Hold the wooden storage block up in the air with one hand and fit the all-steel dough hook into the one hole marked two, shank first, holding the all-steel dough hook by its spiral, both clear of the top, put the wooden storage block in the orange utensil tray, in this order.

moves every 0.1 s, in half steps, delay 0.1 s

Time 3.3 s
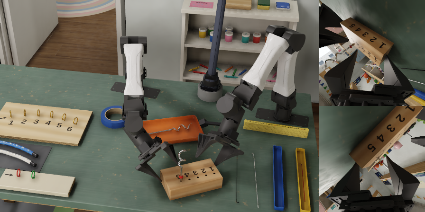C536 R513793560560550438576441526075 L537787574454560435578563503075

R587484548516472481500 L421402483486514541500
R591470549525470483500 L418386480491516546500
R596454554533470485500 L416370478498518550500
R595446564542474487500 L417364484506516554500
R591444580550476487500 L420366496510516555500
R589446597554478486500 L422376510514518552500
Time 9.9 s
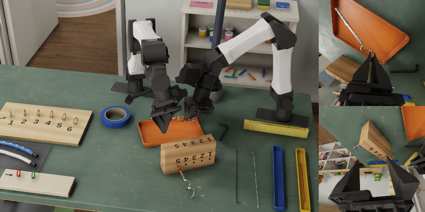C536 R509764583541589479519514597075 L523786631468591473586540532007

R532528498494464518500 L525454483473526499500
R538536494496464517500 L527454485473528499500
R542542493496464516500 L529456486472528497500
R543540491494466516500 L530458488472528497500
R543534491493468514500 L528462487476524496500
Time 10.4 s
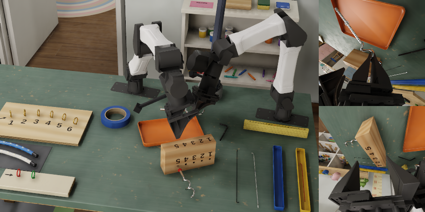C536 R517770582535593485490520598075 L529777628463585463591541505007

R537528492495474512500 L520468491481518499500
R526520495498482507500 L509476496487514499500
R515512496 L505482495492506502500
R507504496499496502500
hold
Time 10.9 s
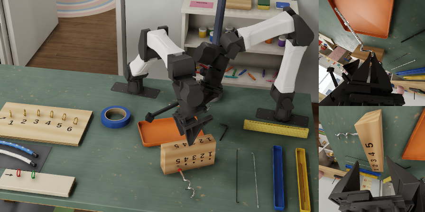C536 R524775581530595488471521593075 L534771626460581456592538486007

hold
R507522502505500503500
R512540505507500504500
R516554504509502504500
R515556502
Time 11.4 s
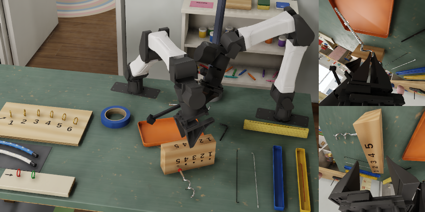C536 R525778581529595489470519594075 L534771626460581456592538487007

R513548501503500503500
R507536502
R504520501500500500460
R502512501502500499460
R503504503500500500460
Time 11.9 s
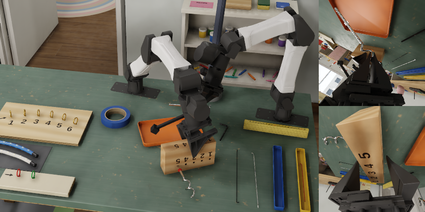C536 R527788582528596492471517594062 L534771626460581456592538487007

R506496498498500501460
R508496490496500499490
R507496488495500497490
R507496488493500498490 L503486495497502503500
L512472489497504503500
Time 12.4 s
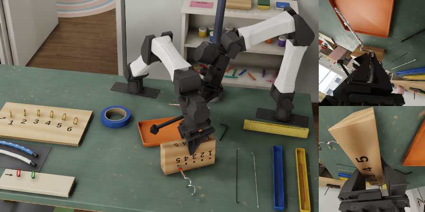C536 R527788583527596494471514595045 L534771626460581456592538487007

L527454478494506502500
L547436465490510503500
R509486485491500496500 L559422456486512502500
R511468479484498494500 L564416451484514502500
R514448474475498492500 L565414448484516502500
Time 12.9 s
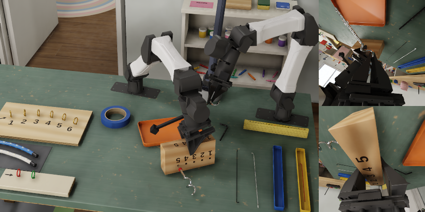C536 R527788583527596494471514595045 L544759619458578453591536477007

R519422468466496488500 L571412447484518500500
R517402471462496487500 L569410447483520498500
R514390482462496487500 L566410444481520499500
R509378502460498488500 L555414442481522497500
R502362522455496487500 L547416440477526498500
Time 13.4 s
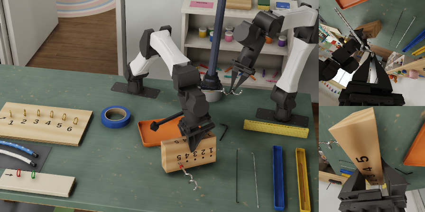C536 R527783584529595486470523593045 L561739605452572450586529458007

R496354542451496486500 L525424444475530498500
R496356555447496485500 L503440448472530497500
R496372565444496483500 L474466457474530496500
R492386574442496482500 L452496467476532496500
R489404579442496482500 L432518476478530495500
